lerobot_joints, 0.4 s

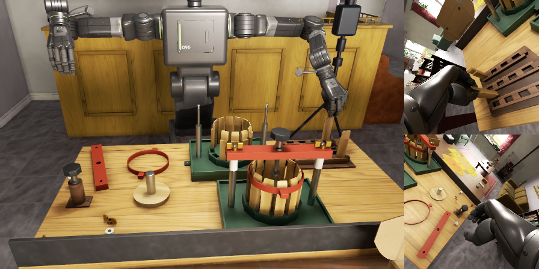R joints 69 87 -46 106 92 -76 5, 410 -435 378, 0 0 -100, 97 25 0, 30, tips 15 24 124, 21 69 125, 4 69 125, -12 70 122, -28 72 109. L joints 104 100 -119 115 50 -50 34, 362 523 169, -2 21 -98, -99 -12 0, 4, tips 15 -37 124, 24 -56 126, 6 -56 125, -9 -40 60, -21 -40 54. Torso joints 377. Base. Camera 1473 -76 674, -88 7 -46, 7 100 0
{"right_j1.pos": 69.4, "right_j2.pos": 86.9, "right_j3.pos": -45.7, "right_j4.pos": 105.7, "right_j5.pos": 92.5, "right_j6.pos": -76.2, "right_j7.pos": 4.8, "right_grip.pos": 31, "right_thumb_x.pos": 15.0, "right_thumb_y.pos": 24.5, "right_thumb_z.pos": 124.1, "right_index_x.pos": 21.0, "right_index_y.pos": 69.3, "right_index_z.pos": 125.4, "right_middle_x.pos": 4.1, "right_middle_y.pos": 69.0, "right_middle_z.pos": 125.4, "right_ring_x.pos": -12.4, "right_ring_y.pos": 70.1, "right_ring_z.pos": 121.7, "right_little_x.pos": -27.6, "right_little_y.pos": 72.0, "right_little_z.pos": 109.0, "left_j1.pos": 103.7, "left_j2.pos": 100.0, "left_j3.pos": -118.6, "left_j4.pos": 114.9, "left_j5.pos": 50.2, "left_j6.pos": -49.7, "left_j7.pos": 33.9, "left_grip.pos": 4, "left_thumb_x.pos": 14.9, "left_thumb_y.pos": -37.2, "left_thumb_z.pos": 124.4, "left_index_x.pos": 23.8, "left_index_y.pos": -55.7, "left_index_z.pos": 125.5, "left_middle_x.pos": 6.0, "left_middle_y.pos": -55.9, "left_middle_z.pos": 125.2, "left_ring_x.pos": -9.4, "left_ring_y.pos": -40.2, "left_ring_z.pos": 60.2, "left_little_x.pos": -20.9, "left_little_y.pos": -39.9, "left_little_z.pos": 54.4, "t1.pos": 377.5, "forward.pos": 0.0, "left.pos": 0.0, "turn_left.pos": 0.0}

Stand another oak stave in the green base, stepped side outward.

{"right_j1.pos": 69.4, "right_j2.pos": 86.9, "right_j3.pos": -45.7, "right_j4.pos": 105.7, "right_j5.pos": 92.5, "right_j6.pos": -76.1, "right_j7.pos": 4.8, "right_grip.pos": 31, "right_thumb_x.pos": 15.1, "right_thumb_y.pos": 24.5, "right_thumb_z.pos": 124.1, "right_index_x.pos": 20.9, "right_index_y.pos": 68.5, "right_index_z.pos": 125.7, "right_middle_x.pos": 4.1, "right_middle_y.pos": 69.0, "right_middle_z.pos": 125.4, "right_ring_x.pos": -12.5, "right_ring_y.pos": 70.0, "right_ring_z.pos": 121.8, "right_little_x.pos": -27.5, "right_little_y.pos": 72.2, "right_little_z.pos": 109.0, "left_j1.pos": 107.9, "left_j2.pos": 89.8, "left_j3.pos": -109.3, "left_j4.pos": 126.9, "left_j5.pos": 51.5, "left_j6.pos": -78.5, "left_j7.pos": 57.7, "left_grip.pos": 0, "left_thumb_x.pos": 16.8, "left_thumb_y.pos": -53.0, "left_thumb_z.pos": 118.8, "left_index_x.pos": 22.4, "left_index_y.pos": -48.6, "left_index_z.pos": 122.9, "left_middle_x.pos": 5.5, "left_middle_y.pos": -49.4, "left_middle_z.pos": 122.3, "left_ring_x.pos": -9.9, "left_ring_y.pos": -40.8, "left_ring_z.pos": 57.5, "left_little_x.pos": -20.9, "left_little_y.pos": -40.5, "left_little_z.pos": 52.8, "t1.pos": 377.5, "forward.pos": 0.0, "left.pos": 0.0, "turn_left.pos": 0.0}
